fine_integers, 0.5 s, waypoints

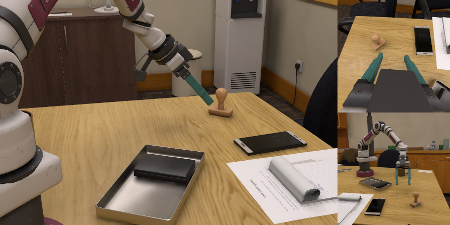R 590 40 91, 51 -38 -77, -65 -76 -5, 62. Camera -250 -436 428, 77 53 -37, 56 -83 -1
59031,3991,9138,26094,-9864,9698,6202

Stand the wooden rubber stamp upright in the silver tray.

66851,5887,8676,25484,-6814,12341,5702
